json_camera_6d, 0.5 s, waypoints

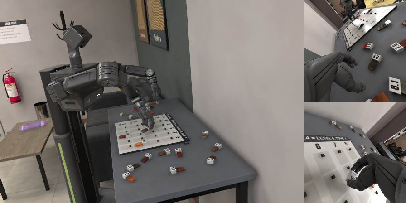R -17 141 1348, 11 94 31, 59 19 -79, 22, tips 13 19 105, 20 54 105, 6 54 106, -9 36 47, -18 35 42. L 21 -20 1820, 11 95 30, -27 -27 93, 52, tips 13 -7 104, 20 -71 105, 5 -72 105, -9 -34 56, -18 -33 50. Base. Camera 602, -11 -94 -31
{"right": {"position": [-0.017, 0.141, 1.348], "rotation": [0.802, -0.270, 0.533, 0.587, 0.192, -0.786], "gripper": 0.022, "thumb": [0.013, 0.019, 0.105], "index": [0.020, 0.054, 0.105], "middle": [0.006, 0.054, 0.106], "ring": [-0.009, 0.036, 0.047], "little": [-0.018, 0.035, 0.042]}, "left": {"position": [0.021, -0.020, 1.820], "rotation": [-0.957, 0.185, -0.223, -0.267, -0.266, 0.926], "gripper": 0.052, "thumb": [0.013, -0.007, 0.104], "index": [0.020, -0.071, 0.105], "middle": [0.005, -0.072, 0.105], "ring": [-0.009, -0.034, 0.056], "little": [-0.018, -0.033, 0.050]}, "base": [0.000, 0.000, 0.000]}

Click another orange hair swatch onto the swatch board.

{"right": {"position": [0.002, 0.141, 1.386], "rotation": [0.964, -0.179, 0.198, 0.243, 0.280, -0.929], "gripper": 0.007, "thumb": [0.017, 0.044, 0.097], "index": [0.018, 0.042, 0.101], "middle": [0.005, 0.041, 0.100], "ring": [-0.009, 0.035, 0.047], "little": [-0.018, 0.035, 0.042]}, "left": {"position": [0.032, -0.026, 1.889], "rotation": [-0.951, 0.195, -0.239, -0.287, -0.271, 0.919], "gripper": 0.052, "thumb": [0.013, -0.007, 0.104], "index": [0.020, -0.072, 0.105], "middle": [0.005, -0.072, 0.105], "ring": [-0.009, -0.034, 0.056], "little": [-0.018, -0.033, 0.050]}, "base": [0.000, 0.000, 0.000]}
